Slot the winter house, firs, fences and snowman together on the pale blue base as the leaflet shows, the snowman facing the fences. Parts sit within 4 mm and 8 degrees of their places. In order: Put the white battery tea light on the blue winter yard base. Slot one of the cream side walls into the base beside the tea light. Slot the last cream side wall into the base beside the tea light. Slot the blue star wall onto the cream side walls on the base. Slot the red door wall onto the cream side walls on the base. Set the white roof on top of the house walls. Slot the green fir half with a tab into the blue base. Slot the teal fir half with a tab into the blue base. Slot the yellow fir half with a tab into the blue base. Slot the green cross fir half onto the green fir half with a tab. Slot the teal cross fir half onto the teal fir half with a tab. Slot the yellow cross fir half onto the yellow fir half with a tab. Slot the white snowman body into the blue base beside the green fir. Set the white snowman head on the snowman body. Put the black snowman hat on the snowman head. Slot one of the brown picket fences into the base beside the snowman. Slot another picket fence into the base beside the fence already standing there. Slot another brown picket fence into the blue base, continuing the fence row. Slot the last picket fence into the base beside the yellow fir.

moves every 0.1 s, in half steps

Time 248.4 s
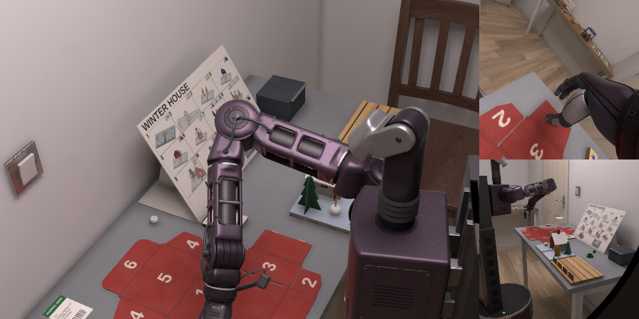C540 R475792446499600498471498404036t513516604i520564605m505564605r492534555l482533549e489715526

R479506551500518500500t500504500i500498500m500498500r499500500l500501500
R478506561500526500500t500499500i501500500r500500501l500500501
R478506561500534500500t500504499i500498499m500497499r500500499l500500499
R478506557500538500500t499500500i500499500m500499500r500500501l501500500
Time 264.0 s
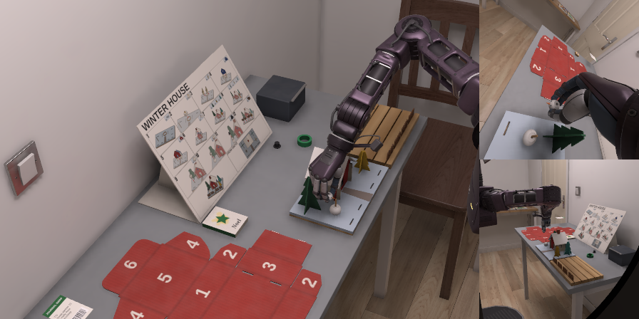C540 R538789553499600496426497433013t513524604i521550606m505549605r492534551l482534546e595722617

hold
Rt500506499i499496499m500498500
hold
hold
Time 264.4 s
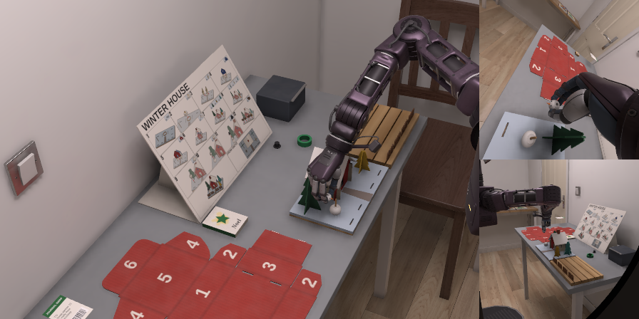C540 R538789553500600496426497433013t512524604i521550606m506549606r492534551l482534546e595722617

hold
hold
R504500503
R509500510
R517498521
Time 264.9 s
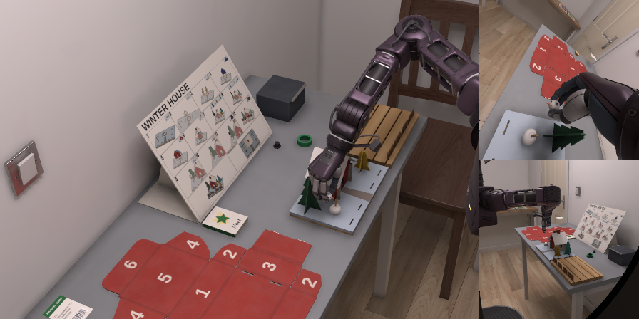C540 R538789554500600496426497433013t512524604i521550606m506549606r492534551l482534546e597722618

R524500528
R527506535e551524521
R527514533
R518524523
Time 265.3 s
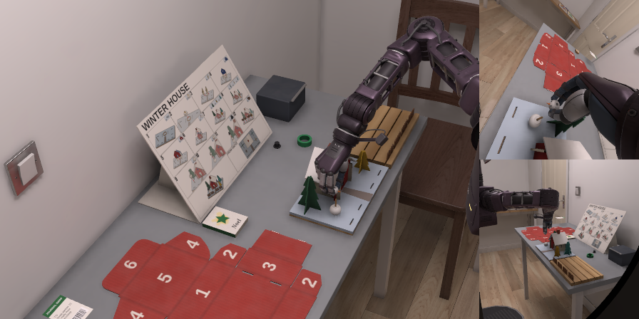C540 R543790561499600496426497433013t512524604i521550606m506549606r492534551l482534546e606726621

R510532512
R504530503
R502522498
R500510498
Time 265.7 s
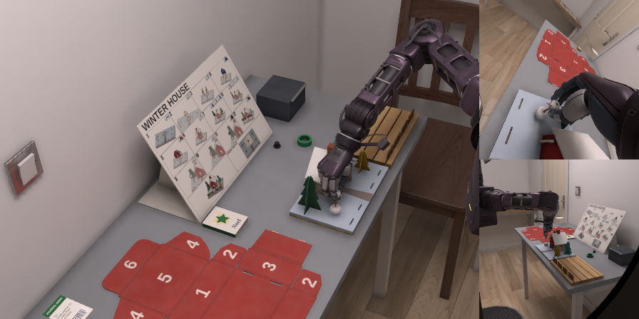C540 R545796562500600496426497433013t512524604i521550606m506549606r492534551l482534546e607728622

hold
hold
hold
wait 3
R500502498501502506500
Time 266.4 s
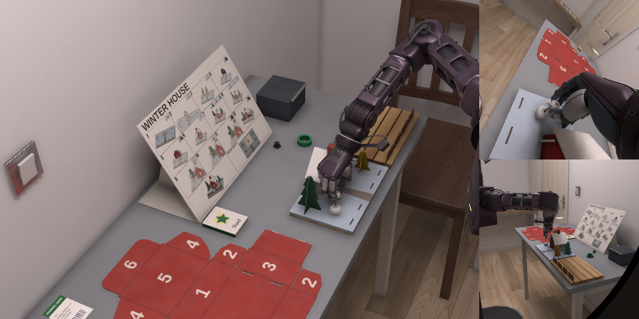C540 R544796563499600496426497433013t512524604i521550606m506549606r492534551l482534546e607728622

R500502498502504511500
R503502496503504509500
R503502496501502504500
R500502498
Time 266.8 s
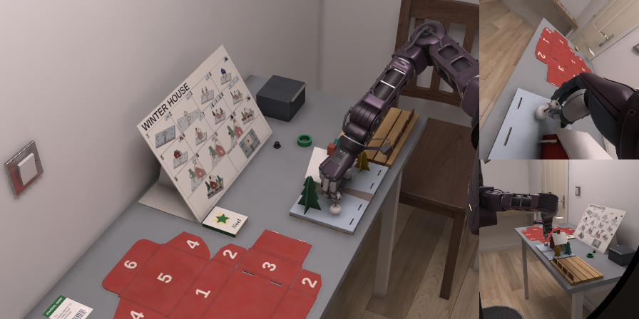C540 R545797562494600497425494434013t512524604i521550606m506549606r492534551l482534546e608730622

R498504498
R500504498
R500504498
R500506498
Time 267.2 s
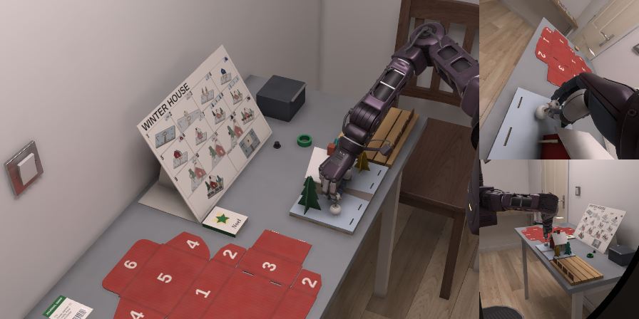C540 R544798563494600497425494434013t512524604i521550606m506549606r492534551l482534546e608730622

R500508498
hold
hold
Rt502506499m500497498
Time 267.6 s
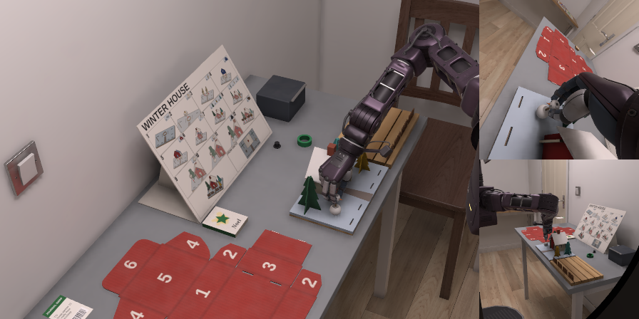C540 R544799563494600497425494434013t512524604i521550606m506549606r492534551l482534546e608731622

hold
hold
R500502498
R500506498
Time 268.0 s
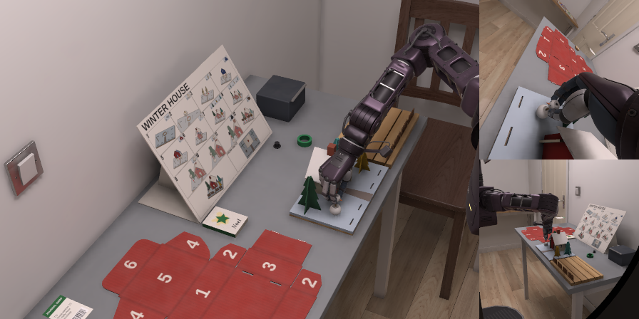C540 R544799563494600497425494434013t513524605i521550606m506549605r492534551l482534546e608731622

R500512498
R500516498
R501518496
R501516496
